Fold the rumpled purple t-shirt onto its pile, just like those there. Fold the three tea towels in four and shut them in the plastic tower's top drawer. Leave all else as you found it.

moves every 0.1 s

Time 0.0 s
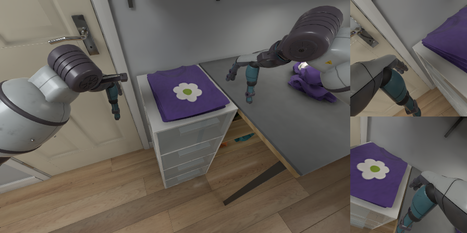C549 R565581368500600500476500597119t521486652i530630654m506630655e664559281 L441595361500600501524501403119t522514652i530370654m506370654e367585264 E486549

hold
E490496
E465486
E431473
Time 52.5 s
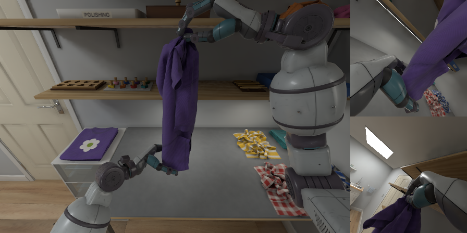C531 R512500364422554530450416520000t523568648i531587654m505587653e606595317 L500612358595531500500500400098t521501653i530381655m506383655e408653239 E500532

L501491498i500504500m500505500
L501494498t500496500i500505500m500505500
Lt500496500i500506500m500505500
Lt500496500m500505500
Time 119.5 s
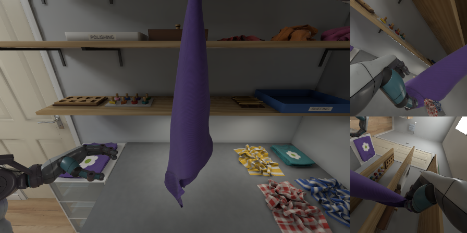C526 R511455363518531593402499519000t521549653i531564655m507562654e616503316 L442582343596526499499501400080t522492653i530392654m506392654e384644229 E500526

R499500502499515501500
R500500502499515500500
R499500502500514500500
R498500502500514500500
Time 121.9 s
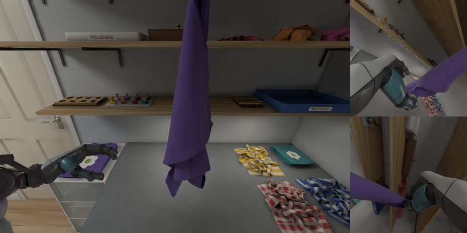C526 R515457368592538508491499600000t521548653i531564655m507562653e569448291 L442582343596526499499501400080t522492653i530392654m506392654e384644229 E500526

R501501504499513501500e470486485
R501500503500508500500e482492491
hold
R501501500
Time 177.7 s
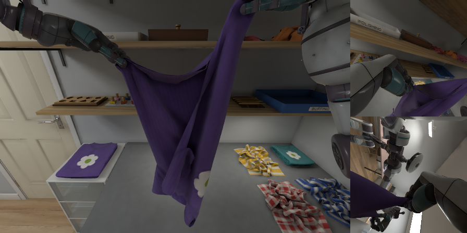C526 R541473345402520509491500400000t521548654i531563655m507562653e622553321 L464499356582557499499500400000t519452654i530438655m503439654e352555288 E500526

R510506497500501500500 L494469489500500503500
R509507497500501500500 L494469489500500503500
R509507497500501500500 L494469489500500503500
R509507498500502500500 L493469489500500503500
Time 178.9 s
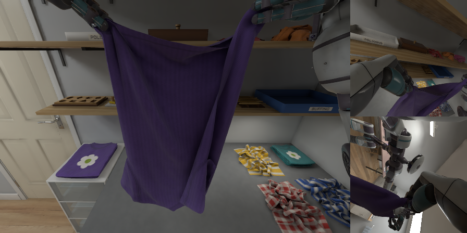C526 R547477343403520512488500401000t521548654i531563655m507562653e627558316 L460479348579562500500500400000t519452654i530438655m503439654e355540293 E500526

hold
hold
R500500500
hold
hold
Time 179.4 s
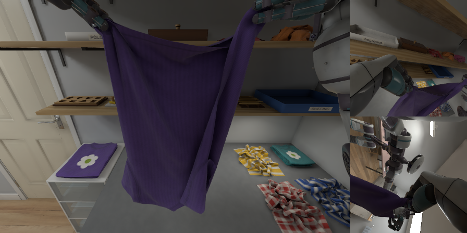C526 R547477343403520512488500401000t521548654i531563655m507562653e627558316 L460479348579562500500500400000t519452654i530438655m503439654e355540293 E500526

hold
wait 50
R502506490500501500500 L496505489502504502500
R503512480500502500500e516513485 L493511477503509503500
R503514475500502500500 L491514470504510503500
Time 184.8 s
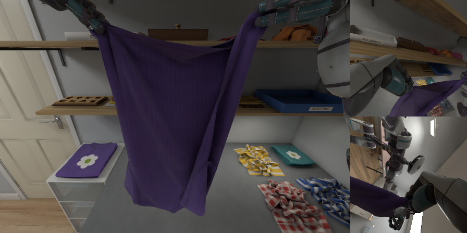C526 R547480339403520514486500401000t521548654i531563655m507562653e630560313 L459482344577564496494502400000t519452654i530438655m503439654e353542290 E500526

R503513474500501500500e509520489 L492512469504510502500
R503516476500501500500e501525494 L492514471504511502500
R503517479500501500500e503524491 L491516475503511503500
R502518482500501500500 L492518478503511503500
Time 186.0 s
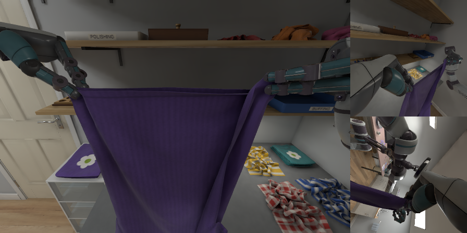C526 R550511321405523519477485404000t521548654i531563655m507562653e638594292 L453512322568571482461514409000t519451653i530438655m503439654e339562262 E500526

R501535496493502499500e506525472 L500534496502505501500
R500535497493502499500e506524472 L499535497502505501500
R499537499492502499500e505524472 L499536499502505501500
R499536498492502500500e504522471 L499535499502505501500
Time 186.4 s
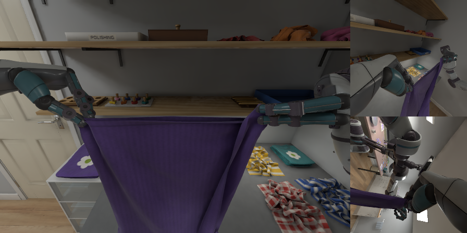C525 R550527320405526520473475407000t521548654i531563655m507562653e640605281 L453528321566572480455517413000t519451653i530438655m503439654e337568253 E500526

R500536498493502500500e503521471 L500534497502505501500
R501535497493502499500e503520471 L500534497502505501500
R500536497493502499500e502518471 L500534497502505501500
R500536497493502499500 L500534497502505501500e506526491
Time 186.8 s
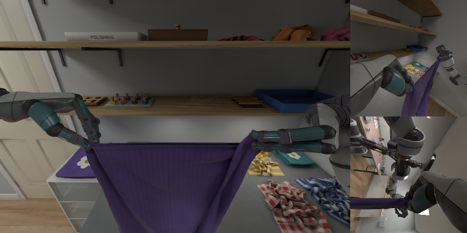C525 R550543319406528520470465411000t521548654i531563655m507562653e641614268 L453543320564574478448519417000t519451653i530438655m503439654e338577246 E500526

R500533498493502499500 L500532498502505501500
R500521499495501499500 L500521499
hold
hold
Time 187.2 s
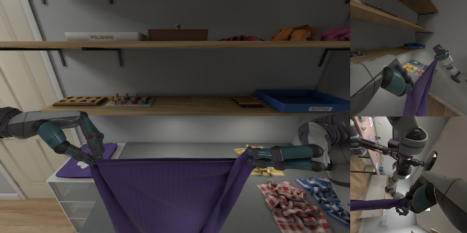C526 R550552318407530520469459414000t521548654i531563655m507562653e641618260 L453552319562574476445521419000t519451653i530438655m503439654e340584244 E500526

L499500500
hold
hold
E500504
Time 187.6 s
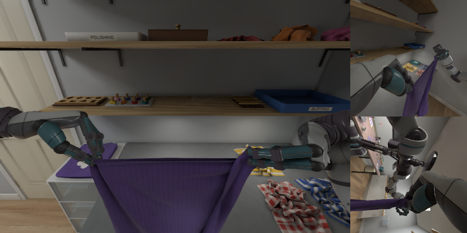C526 R550552318407530520469459414000t521548654i531563655m507562653e641618260 L453552319562575476445520419000t519451653i530438655m503439654e340584244 E500526

E500522
E500552
E500582
E500597
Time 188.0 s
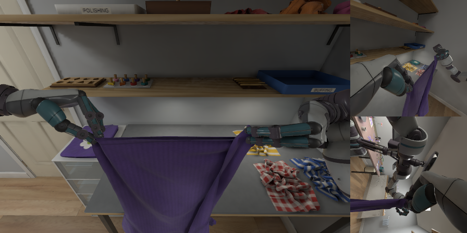C535 R550549320407530520469459414000t521548654i531563655m507562653e641615262 L453549321562575476445520419000t519451653i530438655m503439654e340581246 E500535

E500591
E500563
hold
hold
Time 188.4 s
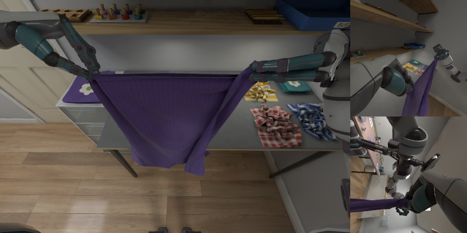C553 R550544325407530520468459414000t521548654i531563655m507562653e641610267 L453544326562575476444520419000t519451653i530438655m503439654e340576250 E500553

hold
hold
hold
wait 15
R500515507494503501500 L500515507500500501500
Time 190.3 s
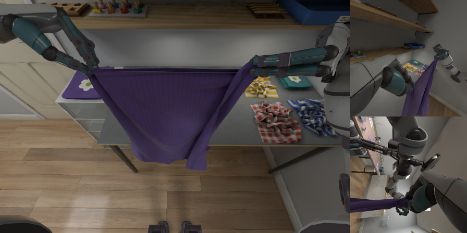C554 R550544325407530520468459415000t521547654i531563655m507562653e641610267 L453544326562575476444520419000t519451653i530438655m503439654e340576251 E500554

R500530514487506502500 L501530514500499501500
R500537518484506502500e498514475 L501537518500498501500
R500534519484506502500e500510478 L500535518501498501500
R501535518484507502500e499510479 L500536518501498502500
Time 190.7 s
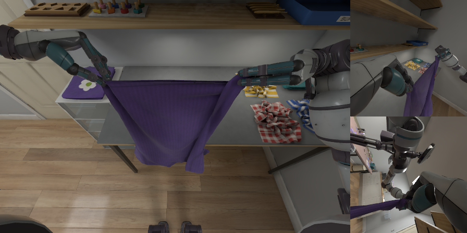C554 R550560333408532521463439430000t521547654i531563655m507562653e640615258 L453560334561576477446520418000t519451653i530438655m503439654e342582249 E500554

R500537517484507502500e497511480 L501537517501498502500
R500535517485507502500e496509482 L501535517502498502500
R500535518485507502500e496508484 L501535517
R500536518484506501500e496507485 L500536517501498501500
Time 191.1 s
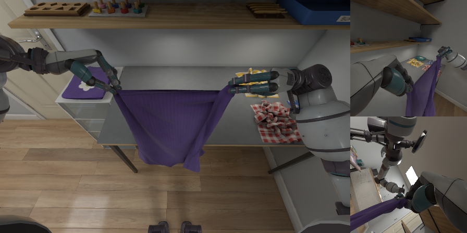C554 R550575340409535522459424450000t521547654i531563655m507562653e638620250 L453575341560577480447520417000t519451653i530438655m503439654e345589249 E500554

R500536518484506501500e496507487 L500536517501498502500
R500535518485507502500e496507488 L500536517501498502500
R500536518484507502500e496507488 L501537517501498502500
R501535518484507502500e495506490 L501535517501497501500
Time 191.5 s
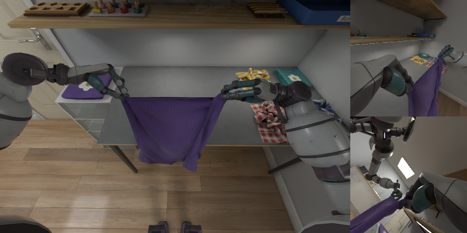C554 R550591348410537521458413473000t521548654i531563655m507562653e636623246 L453591349559579482449519416000t519451653i530438655m503439654e348596249 E500554

R501535518485507501500e495505492 L501535518502498501500
R500537518484507501500e496506493 L501537517501498502500
R500534519484507502500e496505495 L500535519501498502500
R500532521485507502500e495504499 L500532521502498502500
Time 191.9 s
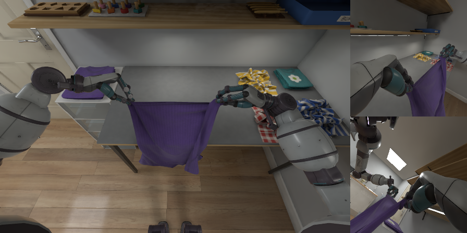C554 R550606356410540520459409498000t521548654i531563655m507563653e634625243 L453606357558580485451520415000t519451653i530438655m503439654e353603250 E500554

R500530523486507501500e495503503 L501530522502498501500
R500528525490506498500e497501509 L501528525501497501500
R500524528495505494500e499498516 L500526528501496502500
R500520532497505492500e500496520 L500522531502495502500
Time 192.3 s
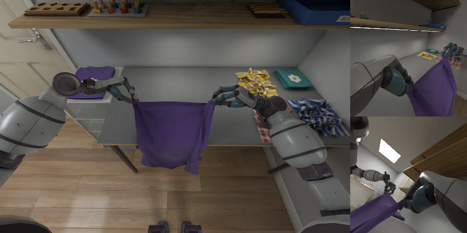C554 R549618368414546522456411512000t521548654i531563655m507563653e632626247 L453618368557581488454520413000t518451653i530438655m503439654e359609254 E500554

R500519533497505492500e499495522 L500521533502495502500
R500518534497505493500e499494523 L501520533502496501500
R501516535498505492500 L501518534502496501500
R500518534498505492500 L500519534502496502500
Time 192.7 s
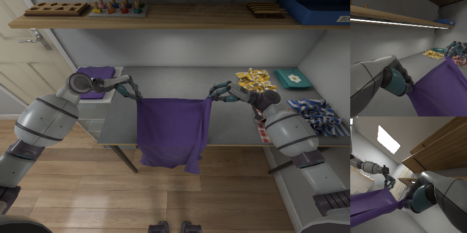C554 R550626382421556525448417519000t521548654i531563655m507563653e631624258 L454626383557582493459521411000t518451653i530438655m503439655e366614262 E500554

R500517535498505492500 L500518535502496502500
R500517535498505492500 L501518535502496502500
R500517535497505492500e496492526 L500518535503495501500
R499518534497505492500e496491526 L501519534503495501500
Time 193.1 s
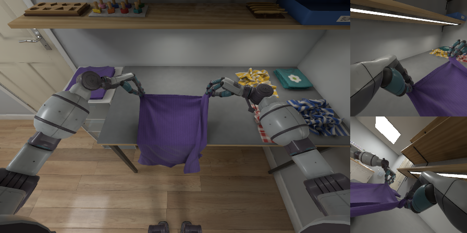C554 R549634397429565527441424526000t521548654i531563655m507563653e628622269 L454634398555583498463522410000t518451653i530439655m503439655e373617270 E500554

R500517535498505492500e494492526 L501519534502495502500
R500517535498505492500e491492526 L500518534502496502500
R500517535498505492500e490492526 L500519534502496502500
R500517535498505492500e489492527 L501519535502496502500
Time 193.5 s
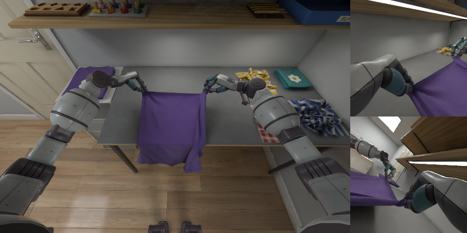C554 R549642412438573528435431532000t521548654i531563655m507563653e624619281 L454642413554584503468523408000t518451653i530439655m503439655e382619279 E500554

R500517532498505493500e489492525 L500518532502495502500
R500510521 L500511520502497501500
R500503507500502498500
hold
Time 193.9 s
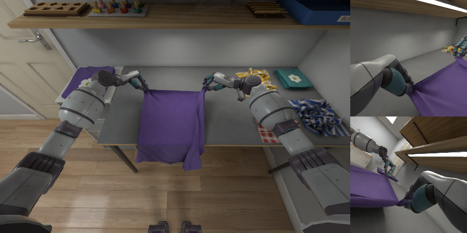C554 R549646419442576529432435535000t521548654i531563655m507563653e620617288 L454646420553585505470524408000t518451653i530439655m503439655e387620284 E500554

R500499498 L500499498
R500499500500500499500
hold
L500501502
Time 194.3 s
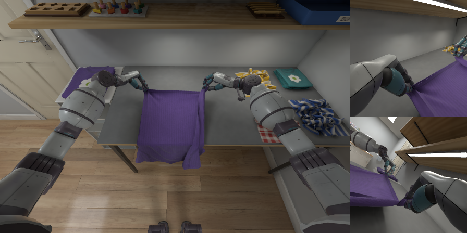C554 R549646419443577529432436535000t521548654i531563655m507563653e620616288 L454646420553585506470525408000t518451653i530439655m503439655e387620284 E500554

hold
hold
hold
hold
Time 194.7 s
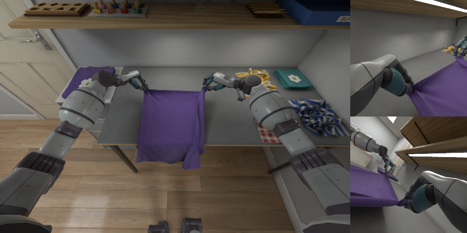C554 R549646419443577529432436535000t521548654i531563655m507563653e620616288 L454646420552585506470525408000t518451653i530439655m503439655e387620285 E500554

hold
hold
B506500500
B518500499
B534500499
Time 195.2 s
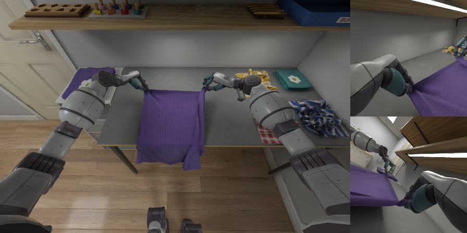C554 R549645420443576530432436535000t521548654i531563655m507563653e621617290 L454645421553585506470525408000t518451653i530439655m503439655e387620287 E500554

R501505505 B547500499
B555500499
R500504504 B556500498
B551500498
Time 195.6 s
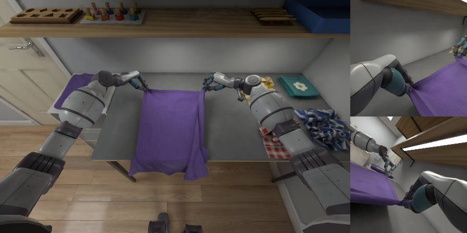C554 R550646419443577529432436535000t521548654i531563655m507563653e621616287 L454647420552585506470524408000t518451653i530439655m503439655e387620284 E500554

B541500499
B526500499
B510500500
hold
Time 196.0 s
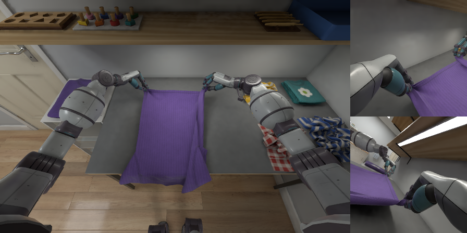C554 R550647419443577529432436536000t521548654i531563655m507563653e620616287 L454647420552585505470524408000t518451653i530439655m503439655e387620283 E500554

hold
hold
hold
hold
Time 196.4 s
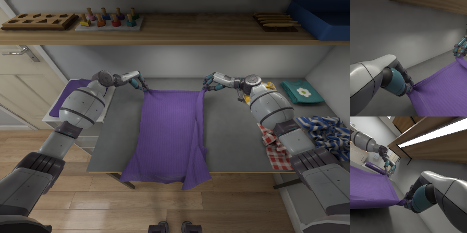C554 R550646420443577530432436535000t521548654i531563655m507563653e621616289 L454646420552585506470525408000t518451653i530439655m503439655e387620285 E500554

hold
hold
hold
hold
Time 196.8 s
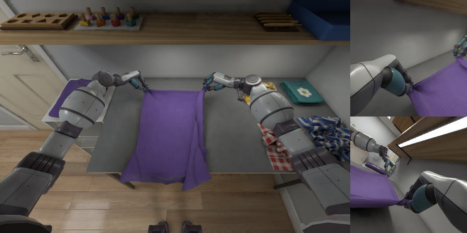C554 R550646420443577530432436535000t521548654i531563655m507563653e620616289 L454646420553585506470525408000t518451653i530439655m503439655e387620285 E500554

hold
R500500501
hold
hold
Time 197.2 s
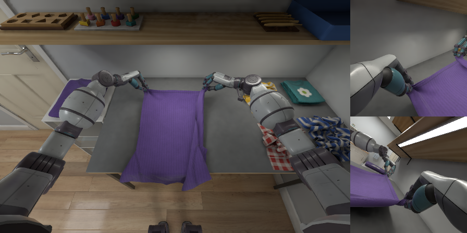C554 R550646419443577529432436535000t521548654i531563655m507563653e620616288 L454646420553585506470525408000t518451653i530439655m503439655e387620284 E500554

hold
hold
hold
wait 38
R500505510499502499500 L500505510
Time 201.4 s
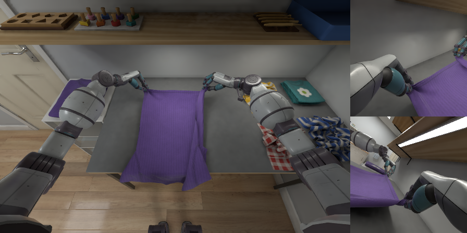C554 R550646419443577529432436535000t521548654i531563655m507563653e620616288 L454646420552585506470525408000t518451653i530439655m503438655e387620285 E500554

R500509520499504498500 L500510519500500501500
R499512525499505498500 L501513524500499501500
R499512526499506498500 L501513525501499502500
R500512525499506497500 L500513524
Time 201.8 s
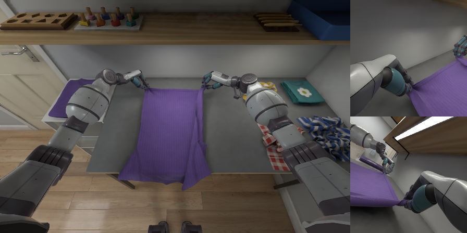C554 R549651429447579531433438541000t521548654i531563655m507563653e615616294 L454652429551586506470524408000t518451653i530439655m503438655e393619292 E500554

R499510524499506497500 L500511524501499502500
R500511523498506497500 L500513523
R499511524498506497500e487493517 L501513523501499502500
R500512525499506497500e487492518 L501513524
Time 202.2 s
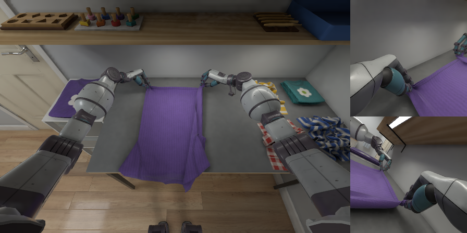C554 R549656439452581533434442548000t521548654i531563655m507563653e608614302 L454657439550586507471524408000t518451653i530439655m503438655e401617301 E500554

R499511525499506497500 L500512524501499502500
R500510522499505497500 L500510522
R500507521499505498500 L500507520
R500505521499505498500 L500506520
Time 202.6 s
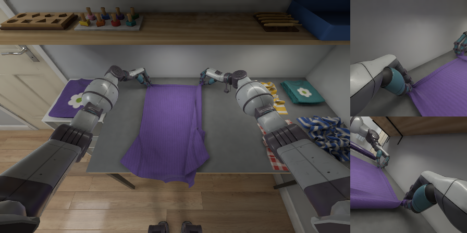C554 R549660449457583535436445553000t521548654i531563655m507563653e601610309 L454661449549587508471524408000t518451653i530439655m503438655e409612309 E500554

R499507520499505498500 L500507520
R500507521499505498500 L500508520
R500508519499505498500 L500511518
R500505514499503498500 L500511512
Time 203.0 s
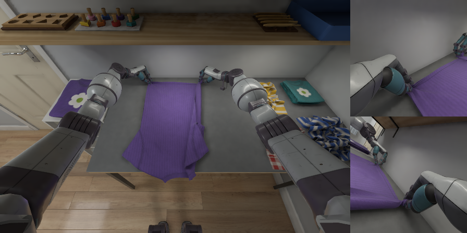C554 R549663458461585536439447558000t521548654i531563655m507563653e593607317 L454662458549587508471525408000t518451653i530439655m503439654e417605320 E500554

hold
R500500503500501499500
hold
hold
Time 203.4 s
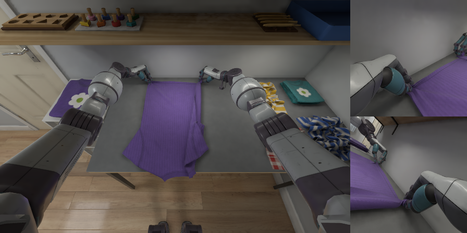C554 R549663459463585536439448559000t521548654i531563655m507563653e593606318 L454662459548587509471525408000t518451653i530439655m503439654e418604321 E500554

hold
hold
hold
R499500504497500497500 L499508501
R499499504494500494500t504527488i498483492m499497497 L499505501
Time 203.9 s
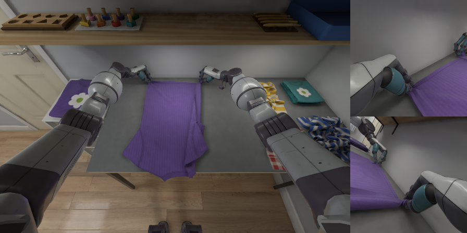C554 R549663459464586535438450560000t521548654i531563655m507563653e593606318 L454662459548587509471525408000t518451653i530439655m503439654e418604321 E500554

R498497504493500493500t501500497i499508499m499515500 L499503501
R499498503493500493500t500477500i499524501m499527502 L499501501
R499497502495500495500t500472501i499528500m500524502 L500500500
R500498501498500498500t500476501i499524499m500517501
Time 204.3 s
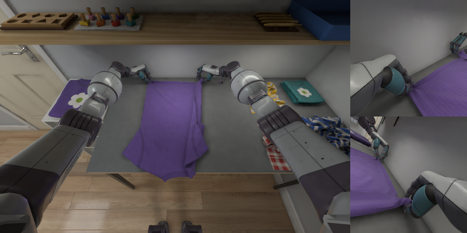C554 R549662459472592527434461564034t521531653i530584656m506586655e595600321 L454661458548587508471525408000t518451653i530439655m503439654e417604319 E500554

Rt500491500i500510499
hold
Rt500498500i500499500 Lt507466485i498522489m504511494
Lt506472489i498518492m504509496
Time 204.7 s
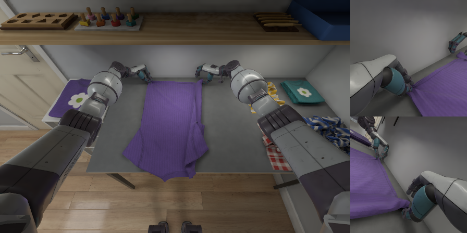C554 R549661459472592527434461564050t521523653i530594655m506594655e595600321 L454661458548587508471525408000t518451653i530439655m504438655e417605319 E500554

Rt500497500 Lt505479493i499513495m502507497
Lt505480493
hold
hold
hold
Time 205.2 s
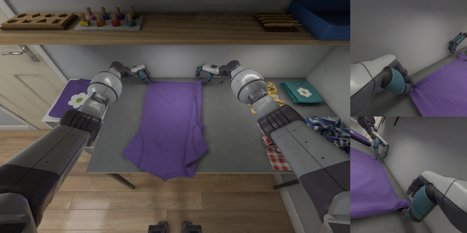C554 R549661459472592527434461564050t521523653i530593654m506594655e595600321 L454661458548587508471525408000t519452654i532439654m505438655e417605319 E500554

Rt501497501
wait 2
R501501499
R509494497498503498500
R518487494496505496500e530492491
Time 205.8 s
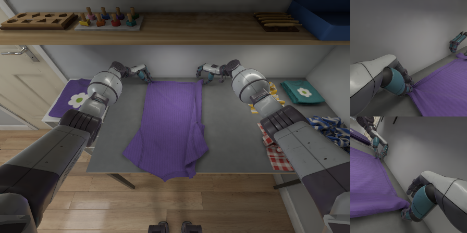C554 R552660458475593526435464567052t522521654i530593654m506594655e598600320 L454661458548587508471525408000t519452654i532439654m505438655e417605319 E500554

R522481489495506496500t500499500e538488488 L500500499t505477492i497513494m502508496
R521482484495507496500t499501500 Lt505478492i497513495
R520485476495507497500t499502499 Lt505479493m501507496
R518488468495507498500
